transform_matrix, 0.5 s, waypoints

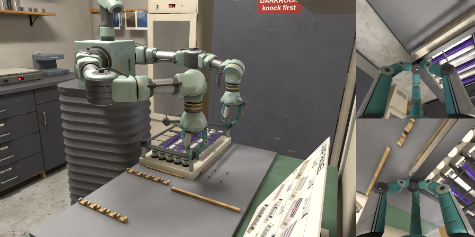R 518 -372 961, 1 1 -100, 16 99 1, 17, tips 0 -23 146, 11 7 145, -11 7 146. L 619 -15 962, 0 0 -100, -34 -94 1, 18, tips 0 19 146, 12 -10 145, -16 -7 146. Base. Camera 675 -1228 1359, -23 93 -30, 97 24 2
right matrix: -0.988 0.156 0.013 0.518 0.156 0.988 0.008 -0.372 -0.012 0.010 -1.000 0.961; gripper: 0.017; thumb: 0.000 -0.023 0.146; index: 0.011 0.007 0.145; middle: -0.011 0.007 0.146
left matrix: 0.941 -0.337 -0.004 0.619 -0.337 -0.941 -0.004 -0.015 -0.002 0.005 -1.000 0.962; gripper: 0.018; thumb: 0.000 0.019 0.146; index: 0.012 -0.010 0.145; middle: -0.016 -0.007 0.146
base: 0.000 0.000 0.000

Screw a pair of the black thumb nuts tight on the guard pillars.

right matrix: -0.999 -0.051 0.010 0.517 -0.051 0.999 0.011 -0.372 -0.010 0.010 -1.000 0.961; gripper: 0.019; thumb: 0.000 -0.025 0.146; index: 0.013 0.008 0.146; middle: -0.013 0.007 0.146
left matrix: 0.940 -0.342 -0.004 0.617 -0.342 -0.940 -0.003 -0.017 -0.003 0.004 -1.000 0.962; gripper: 0.021; thumb: -0.001 -0.013 0.126; index: -0.009 0.024 0.118; middle: 0.015 0.008 0.123
